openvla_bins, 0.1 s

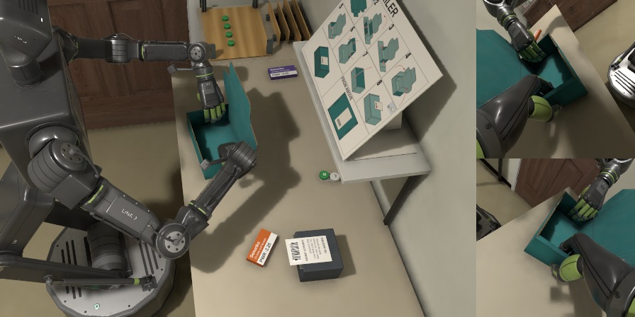R -38 34 1418, -2 60 80, -30 -76 57, 3, tips 14 40 122, 19 58 124, 4 59 124, -12 59 121, -28 59 109. L -107 -147 1546, -2 61 80, -34 -75 56, 4, tips 16 -43 122, 22 -61 124, 4 -62 123, -12 -63 120, -27 -65 109. Base. Camera 1184, 2 -60 -80

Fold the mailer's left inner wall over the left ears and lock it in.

128 128 128 128 128 128 0 128 128 128 128 128 128 128 128 128 128 128 128 128 128 128 128 128 128 128 128 128 1 128 128 128 128 128 128 128 128 128 128 128 128 128 128 128 128 128 128
